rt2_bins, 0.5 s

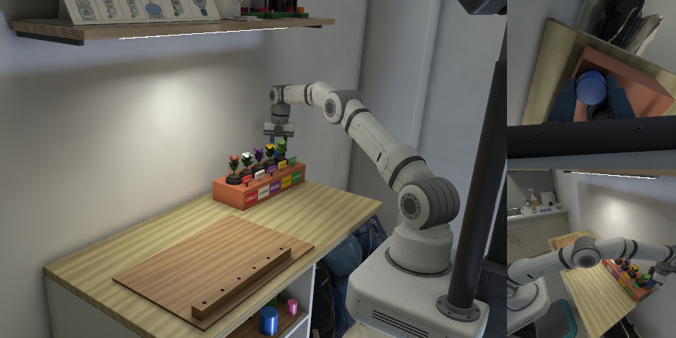R 719 -338 92, 0 0 -100, -89 -47 0, 33. Base. Camera -215 1119 665, 55 -76 -35, -80 -59 3

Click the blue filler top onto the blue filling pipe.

0 128 128 131 128 128 128 209 128 128 128
